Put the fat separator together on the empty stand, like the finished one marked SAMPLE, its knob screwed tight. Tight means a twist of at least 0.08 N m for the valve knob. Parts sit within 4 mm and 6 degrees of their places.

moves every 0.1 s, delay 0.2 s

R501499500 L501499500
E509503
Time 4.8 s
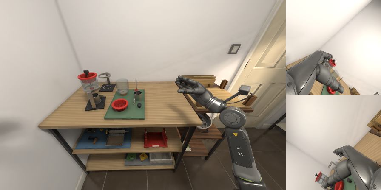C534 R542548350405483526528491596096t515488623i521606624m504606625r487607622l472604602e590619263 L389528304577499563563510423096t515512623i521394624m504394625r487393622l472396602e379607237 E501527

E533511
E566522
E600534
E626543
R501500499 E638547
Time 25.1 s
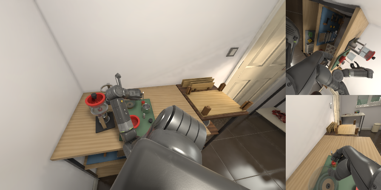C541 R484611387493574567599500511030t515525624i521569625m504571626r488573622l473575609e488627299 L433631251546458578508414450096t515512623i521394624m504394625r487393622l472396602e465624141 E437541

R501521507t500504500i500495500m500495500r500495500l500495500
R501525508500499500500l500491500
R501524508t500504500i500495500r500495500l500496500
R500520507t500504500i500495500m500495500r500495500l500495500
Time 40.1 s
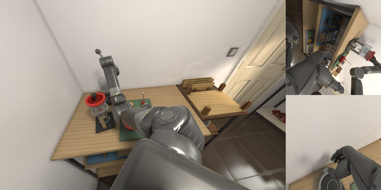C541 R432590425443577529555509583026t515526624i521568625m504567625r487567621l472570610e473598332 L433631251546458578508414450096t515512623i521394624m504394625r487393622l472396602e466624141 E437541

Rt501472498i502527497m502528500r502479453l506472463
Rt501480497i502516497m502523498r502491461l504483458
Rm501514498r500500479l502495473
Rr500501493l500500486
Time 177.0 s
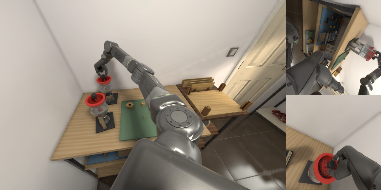C541 R423588415500600500401500510014t515525624i515565626m507543574r490540566l479539559e498558361 L433631251546459578508414450096t515512623i521394624m504394625r487393622l472396602e465624141 E437541

R501508499500522500500t503528490i502473489m500500497r500500497l501501497
R500508499500530499500t507526491i493474489m500500497r500500497
R500508499500541499500t513524492i490475489m500500497r500500497l500500498
R499507499500549499500t518522492i489474487m500500497r500500497l500500498
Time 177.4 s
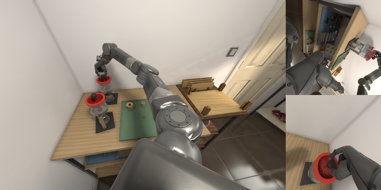C541 R423589415499600500407499536004t507532622i533560624m507543570r490540562l479540556e504560363 L433631251546458578508414450096t515512623i521394624m504394625r487393622l472396602e465624141 E437541

R500507500500552499500t521524492i496473488m500500497l500500498
R500508500500554499500t516528490i504475490m500500497r500501497l500501498
R499508501500555499500t507529490i504476491m500500497l500501498
R498508500500555499500t500529490
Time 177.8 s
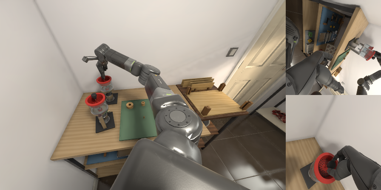C541 R423589415499600500447499585012t520526624i515564625m507543567r490540559l479540553e506560363 L433631251546458578508414450096t515512623i521394624m504394625r487393622l472396602e465624141 E437541

R498507500500554499500t496527490i504475490m500501498r500501499l500501499e452492486
R498507499500550499500
R499507500500545499500
R499507500500541499500t497522493i504477492m500501499r500501499
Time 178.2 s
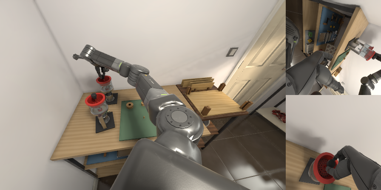C541 R423589415499600500507500600011t524528624i515565625m507543564r490541557l478541552e492559360 L433631251546458578508414450096t515512623i521394624m504394625r487393622l472396602e465624141 E437541

R499503500500527498500t500509498i502490498m500501500
R499498499500511498500t502500500i500499500m500499500r500499500
R500497501500490499500t503499500i500501500m500499501r500499501
R501497501500474500500t502499500i500501500
